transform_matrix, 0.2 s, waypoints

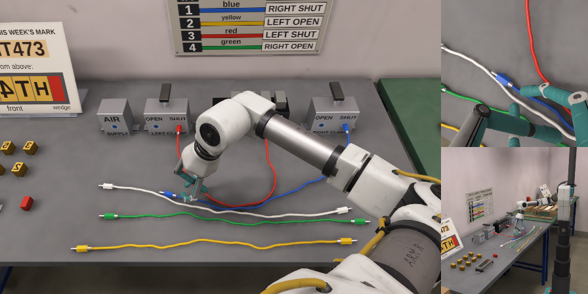R 471 -136 907, 16 35 -92, -38 -84 -38, 44, tips 0 53 154, 14 8 200, -14 8 200. Base. Camera 40 -193 1594, 62 -7 -78, -13 -99 -2
matrix: 0.914 -0.375 0.155 0.471 -0.406 -0.843 0.352 -0.136 -0.001 -0.385 -0.923 0.907; gripper: 0.044; thumb: 0.000 0.053 0.154; index: 0.014 0.008 0.200; middle: -0.014 0.008 0.200
base: 0.000 0.000 0.000

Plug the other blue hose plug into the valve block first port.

matrix: 0.917 -0.368 0.151 0.477 -0.398 -0.846 0.355 -0.114 -0.003 -0.385 -0.923 0.886; thumb: 0.000 0.053 0.155
